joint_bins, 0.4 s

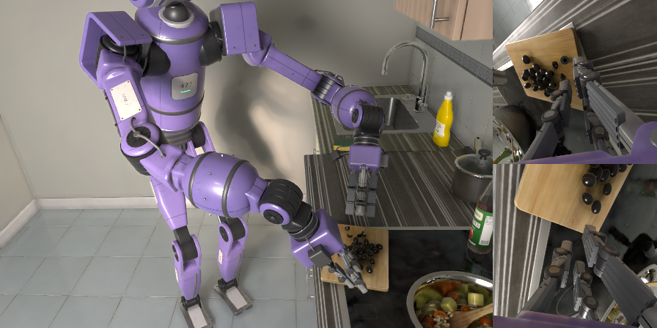R joints 89 28 -52 48 -100 53 -122, 797 51 53, 30 50 -81, 42 69 58, 11. L joints 41 56 -13 99 70 -64 67, 627 239 54, 39 -43 -81, -55 59 -58, 11. Torso joints 427. Camera 1236 -402 670, -78 40 -48, 49 87 -8

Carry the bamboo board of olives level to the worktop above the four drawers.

129 123 129 117 130 126 121 21 128 126 127 123 127 130 124 22 128
